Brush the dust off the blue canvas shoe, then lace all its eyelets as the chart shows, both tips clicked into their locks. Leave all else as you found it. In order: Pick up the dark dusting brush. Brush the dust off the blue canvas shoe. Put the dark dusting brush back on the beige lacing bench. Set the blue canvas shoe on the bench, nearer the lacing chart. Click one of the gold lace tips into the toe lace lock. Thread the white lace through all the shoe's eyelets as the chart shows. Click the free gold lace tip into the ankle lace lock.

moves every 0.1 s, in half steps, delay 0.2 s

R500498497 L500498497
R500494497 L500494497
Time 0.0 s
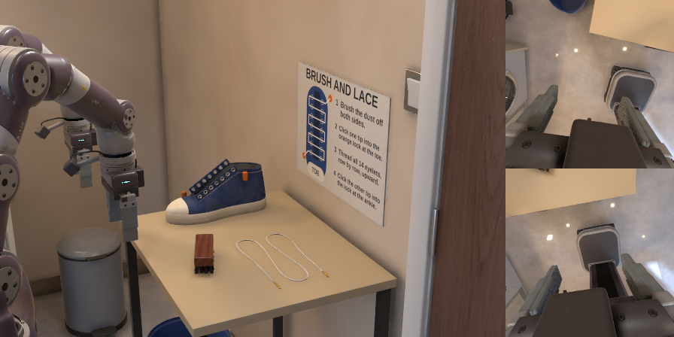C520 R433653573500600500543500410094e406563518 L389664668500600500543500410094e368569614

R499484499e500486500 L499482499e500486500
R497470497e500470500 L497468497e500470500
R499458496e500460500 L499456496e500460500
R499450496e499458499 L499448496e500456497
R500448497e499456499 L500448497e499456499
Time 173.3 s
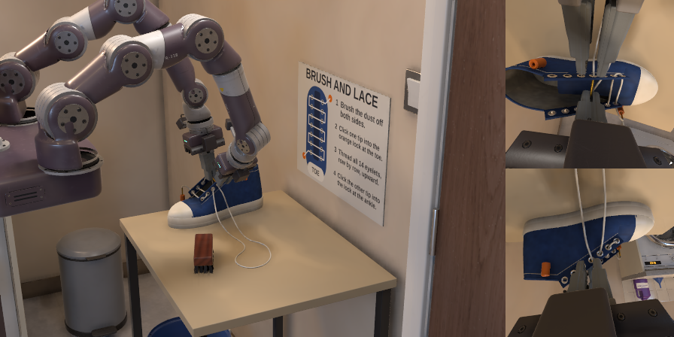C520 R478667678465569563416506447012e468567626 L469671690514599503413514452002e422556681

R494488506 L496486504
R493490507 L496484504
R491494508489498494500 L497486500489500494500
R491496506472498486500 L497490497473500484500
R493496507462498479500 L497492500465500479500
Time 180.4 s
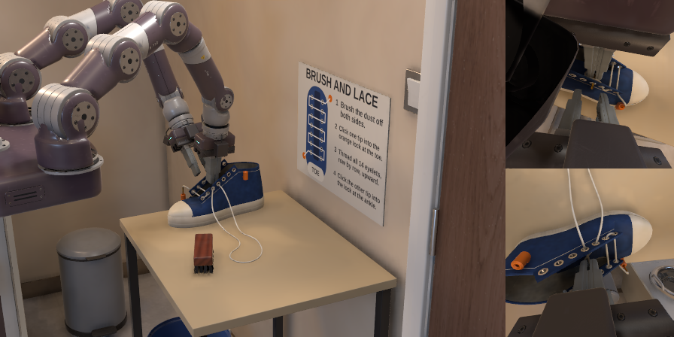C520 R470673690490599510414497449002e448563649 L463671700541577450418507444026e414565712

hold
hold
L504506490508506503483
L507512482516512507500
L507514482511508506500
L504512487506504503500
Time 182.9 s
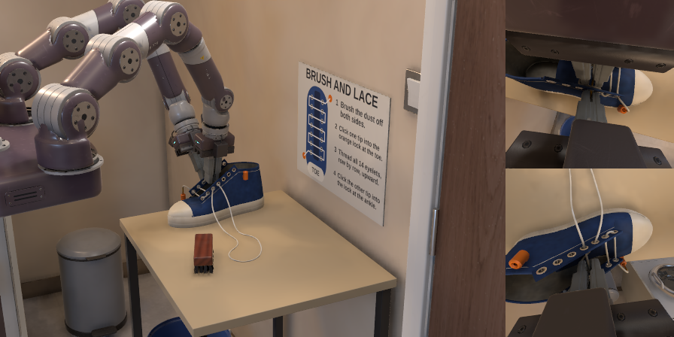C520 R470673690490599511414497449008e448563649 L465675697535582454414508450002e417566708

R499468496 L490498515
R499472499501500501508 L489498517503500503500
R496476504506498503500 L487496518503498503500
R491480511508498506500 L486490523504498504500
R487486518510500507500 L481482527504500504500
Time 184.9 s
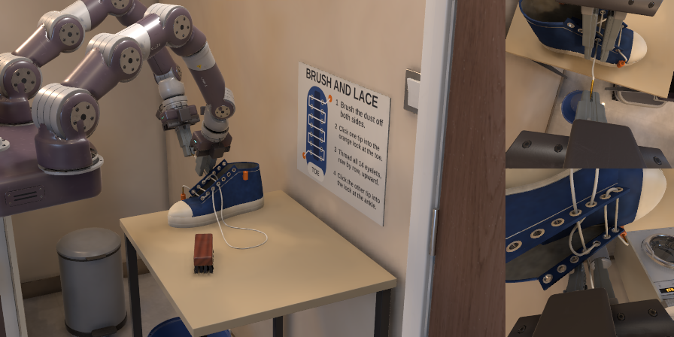C520 R464671701475590535415497447016e450564647 L453665718526589462414503449002e407557715

hold
hold
R497498497
hold
hold
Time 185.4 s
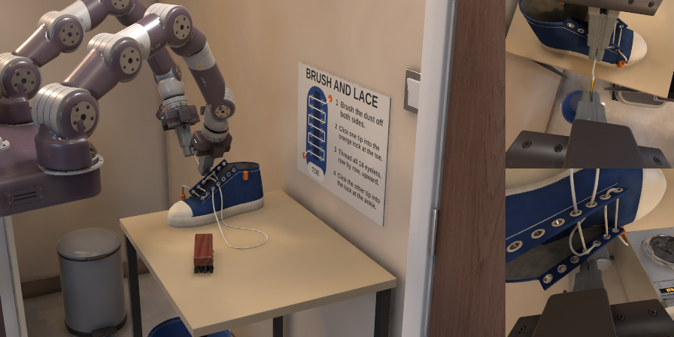C520 R464671701475590535415497447001e450564647 L453665718526589462414503449002e407557715

hold
L499498499500500500510
hold
hold
hold
R500498500506504492500 L497498500500500500512
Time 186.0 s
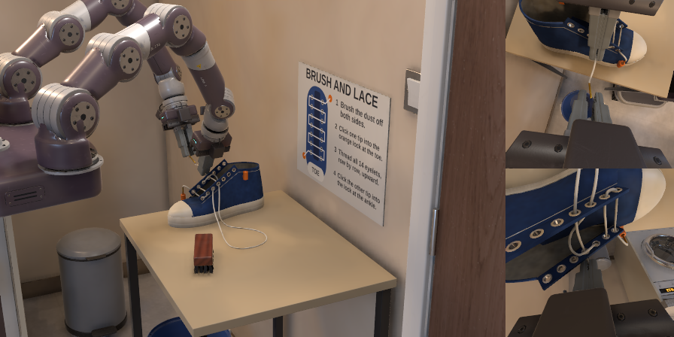C520 R464671701475590535415497447001e450564647 L453665718526589461414503449012e407557715

R500498503514514475500 L494498506
R500496500519518465500 L496504501496496499500
R500496494517518466500 L503512492489490494500
R501498493516516470500 L509516483483486491500
R503500494516516473500 L511516480482486490500
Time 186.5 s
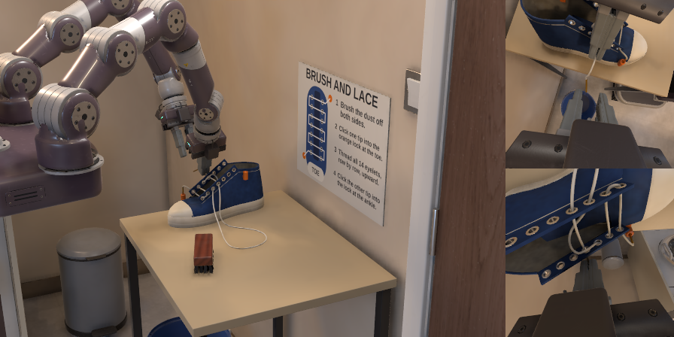C520 R464670702492589545412515455001e446560646 L452666718527588460415502448024e407557716

R501502496514514475500 L513516482483488491500
R499502496514512475500 L510516482483488491500
R497500494513510482500 L511518477480486491500
R497500494 L514522475475484491500
L514518480479488493500
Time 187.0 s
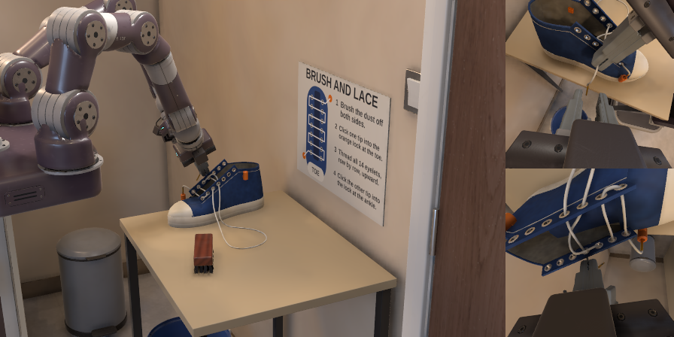C520 R465670702521580556414542471001e431568634 L455671714538578451421499438024e408565720

L506508492490494496500
L500500497
hold
hold
hold
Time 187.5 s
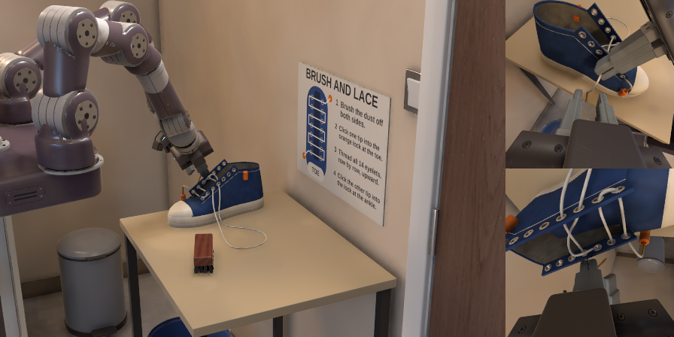C520 R465671702524578558415546474001e428571630 L458674711546569444427494432024e409572722

hold
hold
hold
L507510493518500510500
L514518486534502520500
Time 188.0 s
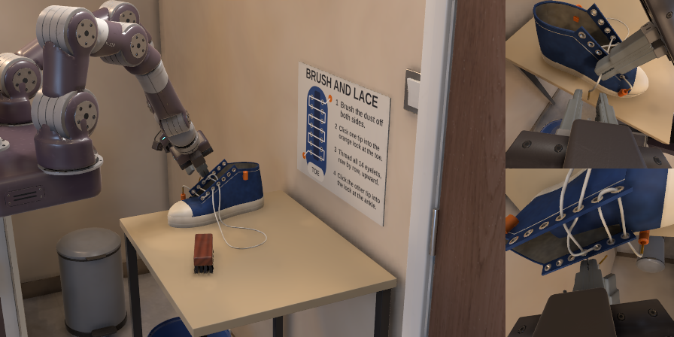C520 R465671702524578558415546474001e428571631 L458674711546569444427494432024e409572722

L516512482527502516500
L513504482
L509504483503500500500
L506502483501500499487
L503500489
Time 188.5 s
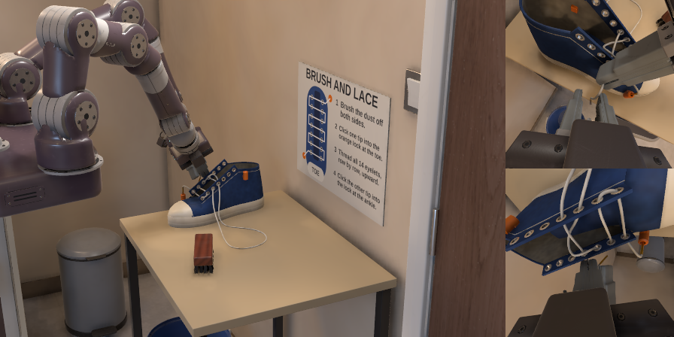C520 R465670701524578558415546474001e428571631 L461677708538582457427498432024e414568715

hold
hold
L499498499500500500489
hold
hold
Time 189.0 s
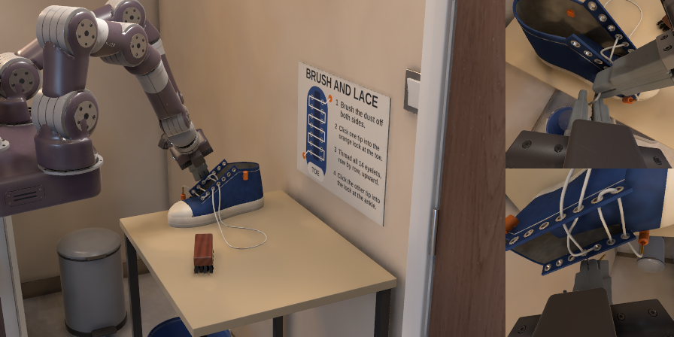C520 R465670701524578558415546474001e428571630 L462678706538582457427499432011e415568713

hold
R497498497500500500513
hold
hold
hold
R503486494 L494490508507500504500
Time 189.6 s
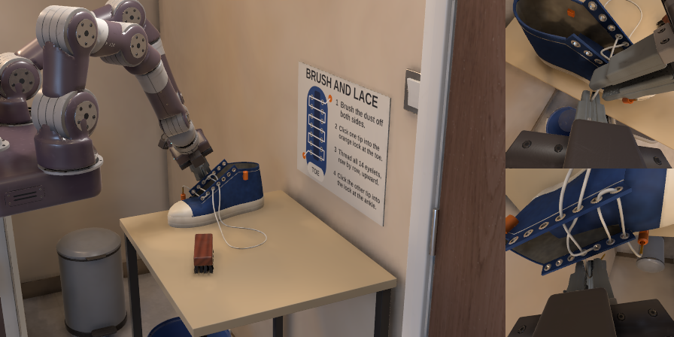C520 R465670701524578558415546474014e428571630 L462678706538582457427499432002e415568713

R509468483 L481478527520500511500
R512454475 L473466541528500517500
R513450473 L467462544530498519500
R511456477492490494512 L459452549527490519500
R509466483477470486500 L444434560521476516500
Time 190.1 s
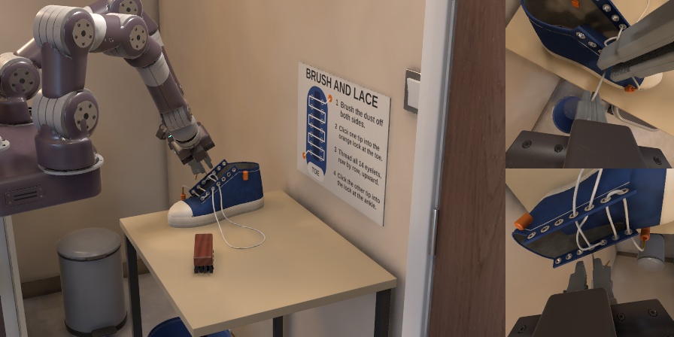C520 R467665699524578558415546474014e428565629 L459674711532589467427502432002e413562711

R506474486469456480500 L436424566517468511500
R504478487466452480500 L432426565515466510500
R504482487469454483500 L437432556513468507500
R504488490475462488500 L452446542510474507500
R503490492480470491500 L463458531508480506500
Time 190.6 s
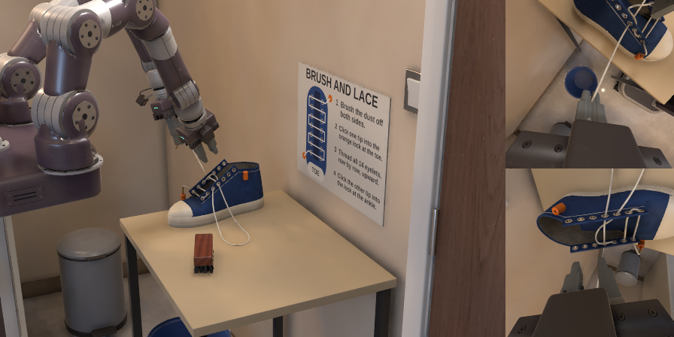C520 R469656694520585548433548443026e434550633 L444657727526596490442507419002e400544708

R503492492484474493500 L467462529507482504500
R501492493486474494500 L466462528507484501500
R500488492483470494500 L460456534507480501500
R503486489477460491500 L452444542510474501500
R506484489476454490500 L443436550513470502500
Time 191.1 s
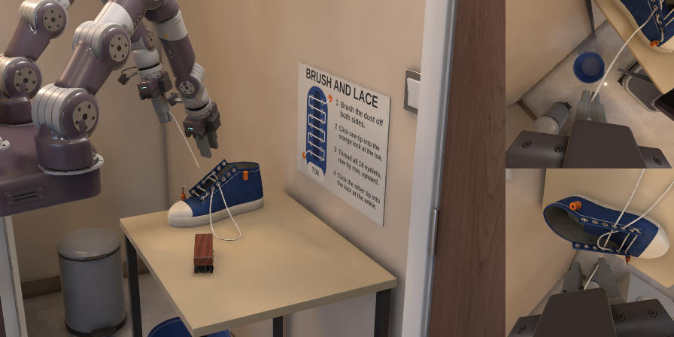C520 R470653693515591538457540419026e438542639 L434645737524597502459512410002e389534705

R506484486473446493500 L436428558514466500500
R506484486470440496500 L432420565516464499500
R507486487470436496500 L429416567517462497500
R507488490472436500500 L427416569518462496500
R504490490475436503500 L426416567517462494500
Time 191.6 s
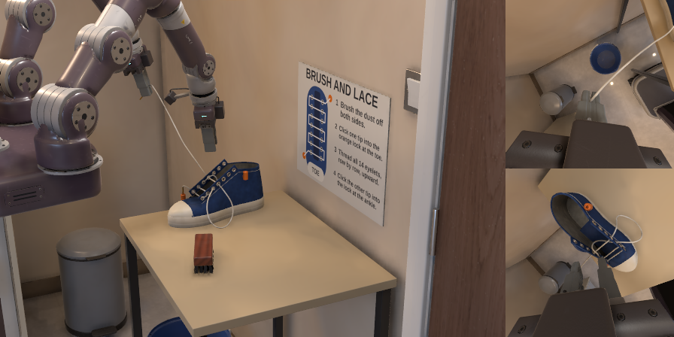C520 R471649690508598520502520402026e438542639 L419628751522596519485523404002e375526699

R506492492479434504500 L426414567518462493500
R504496493493434501500 L426414567520462492500
R506500494510434499500 L427416566518464490500
R504502493520434497500 L427414566518464487500
R506504494520432494500 L427414566518464485500
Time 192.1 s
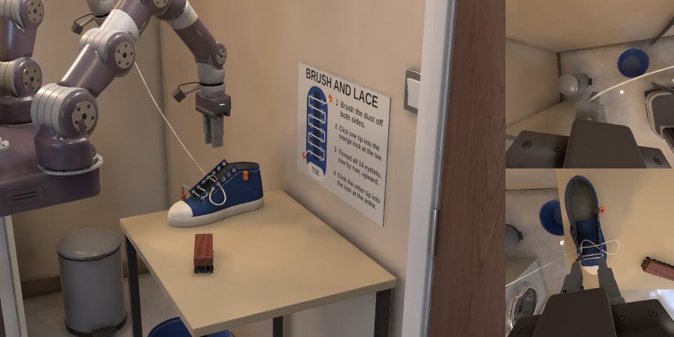C520 R473647688501600504559502419026e440546642 L400606770518589541520538410002e363521691

R506508497520434492500 L427414566520466483500
R504510499521434490500 L436424558517466483500
R506512500521434487500 L489482508497466480500
R506516500520434483500 L547544454475466474500
R507516499521434482500 L578574426465466473500
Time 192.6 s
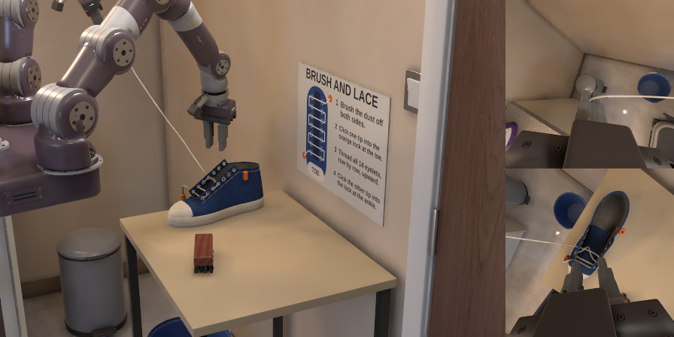C520 R474649688499598521595508471026e443544637 L381585787514579559552545428002e358519688

R504516499521436479500 L583580419462466473500
R503514500521438476500 L580580419459466476500
R500516500520442478500 L578580420458464477500
R499522501511464486500 L578582420458464480500
R499528504 L581582420459462481500
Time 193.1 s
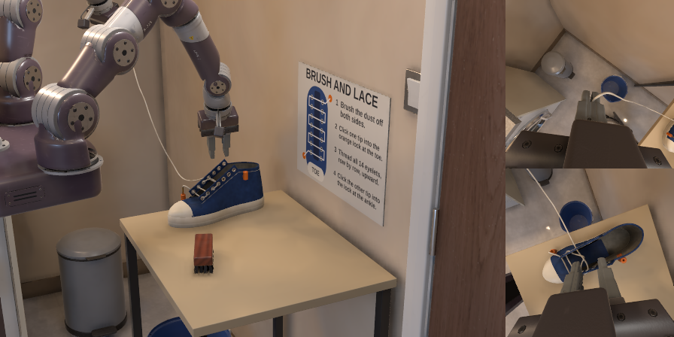C520 R476654689498592539595490530026e447546635 L399602771517590540581511442002e363521691

R497530506501498499500 L581580420458462483500
R496532504 L581580420458462486500
R496532504 L581580420458462488500
R496528504 L581580420458460491500
R497518500 L581580420456460493500
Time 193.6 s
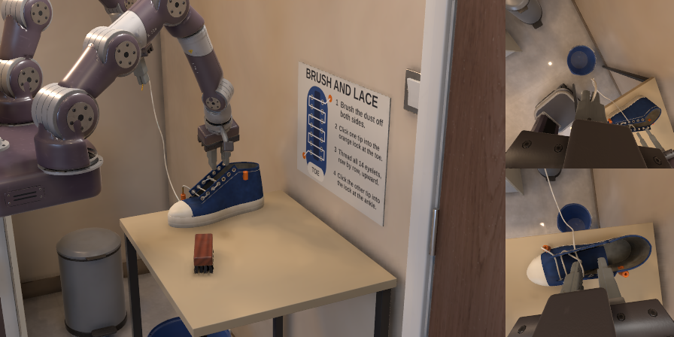C520 R475662690497590543588482544026e450552638 L421624751521597511596482477002e375526700

R499504499 L580578421456462495500
L580578421456462498500
L581578420456460501500
L581578420455460502500
L577576421456464504500
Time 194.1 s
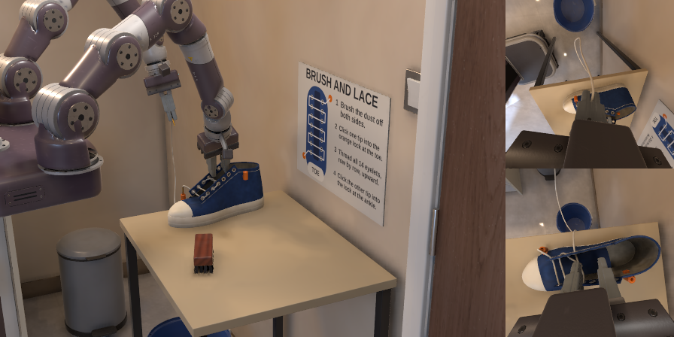C520 R475666691497590543588482544026e451555640 L443646730525595482596479521002e394540709

L563564430459476495500
L549550438462488487500
L537540447465494481500
L529532452466498480500
L519518470479498484500
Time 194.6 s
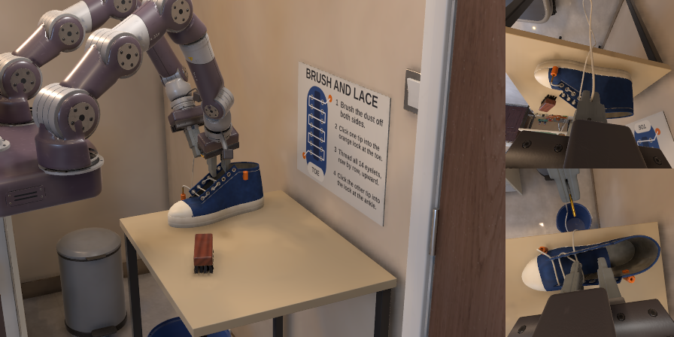C520 R475666691497590543588482544026e451555640 L461665711532583454587494550002e410560713

hold
hold
hold
hold
hold
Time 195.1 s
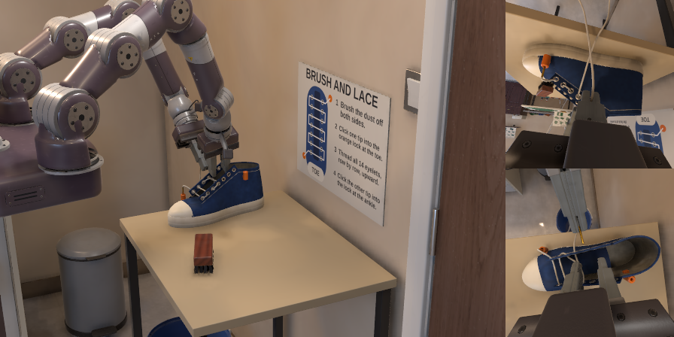C520 R475666691497590543588482544026e451555640 L465670705540572443585494552002e413569716

hold
hold
hold
hold
hold
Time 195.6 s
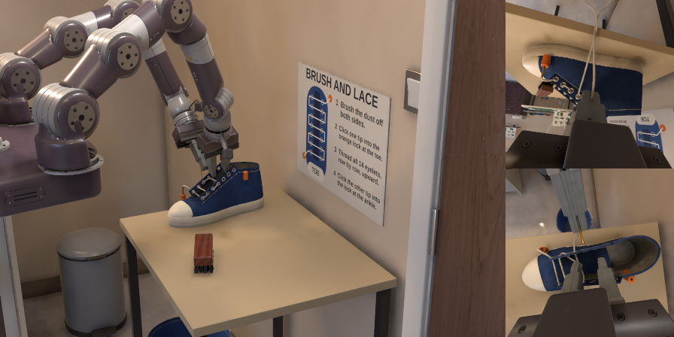C520 R475666691497590543588482544026e451555640 L465670705540572443585494552002e413569716

hold
hold
hold
hold
L500508494499500496500
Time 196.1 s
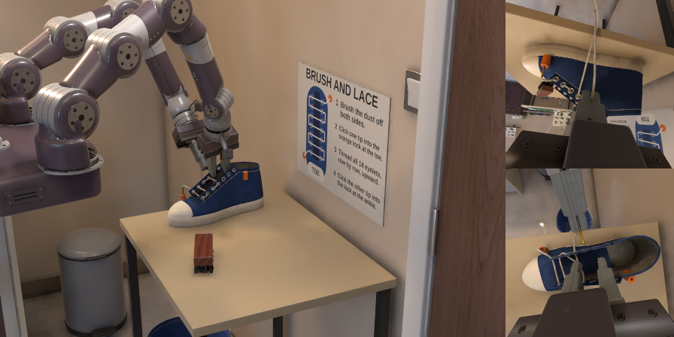C520 R475666691497590543588482544026e451555640 L465670705540572443585494552002e413569716

L503518492500500492500
L504514490500500492500
R500500497 L504506490
L503500489
R497500497 L503498489
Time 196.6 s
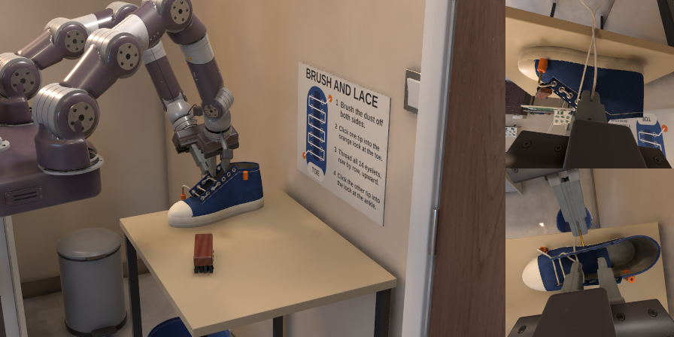C520 R475666691497590543588482544026e451555640 L466673704543570442585490552002e414572716

R497500497500498500500 L504496487
L506496486
L506498486
L506498486
R499500499 L504498490
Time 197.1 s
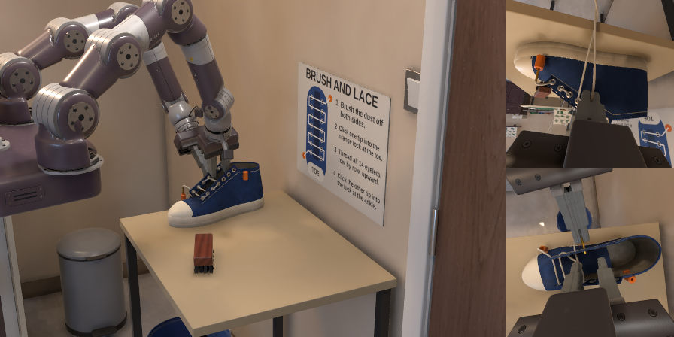C520 R475667691497590543588482544026e452555640 L468673701543569442585490552002e415572715

hold
hold
hold
hold
hold
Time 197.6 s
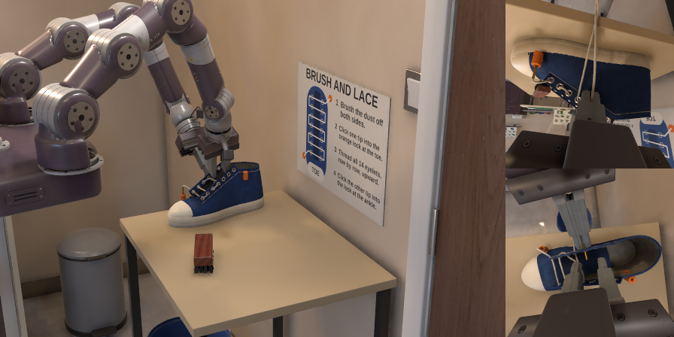C520 R475667691497590543588482544026e452555640 L469673699543569442585490552002e416572713

hold
hold
hold
hold
hold
